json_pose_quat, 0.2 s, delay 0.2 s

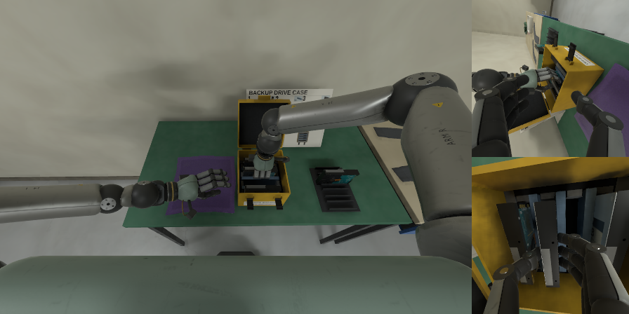R 508 -104 905, 13 0 -99, -99 0 -13, 20, tips 0 -20 145, 23 18 146, 0 18 146, -23 18 147. L 383 55 1008, 29 -88 -38, -12 36 -92, 69, tips 0 44 145, 23 -43 146, 0 -43 147, -23 -43 146. Base. Head 0 55. Camera 126 1 1554, 57 0 -82, 0 -100 0
{"right": {"position": [0.508, -0.104, 0.905], "rotation": [0.047, -0.705, 0.706, -0.045], "gripper": 0.020, "thumb": [0.000, -0.020, 0.145], "index": [0.023, 0.018, 0.146], "middle": [0.000, 0.018, 0.146], "ring": [-0.023, 0.018, 0.147]}, "left": {"position": [0.383, 0.055, 1.008], "rotation": [0.089, -0.132, 0.820, -0.549], "gripper": 0.069, "thumb": [0.000, 0.044, 0.145], "index": [0.023, -0.043, 0.146], "middle": [0.000, -0.043, 0.147], "ring": [-0.023, -0.043, 0.146]}, "base": [0.000, 0.000, 0.000], "head": [0.001, 0.960]}

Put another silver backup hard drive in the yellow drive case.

{"right": {"position": [0.508, -0.104, 0.902], "rotation": [0.049, -0.706, 0.705, -0.045], "gripper": 0.022, "thumb": [0.000, -0.021, 0.145], "index": [0.023, 0.019, 0.146], "middle": [0.000, 0.019, 0.146], "ring": [-0.023, 0.019, 0.147]}, "left": {"position": [0.383, 0.054, 1.008], "rotation": [0.088, -0.132, 0.821, -0.549], "middle": [0.000, -0.042, 0.147], "ring": [-0.023, -0.042, 0.146]}}
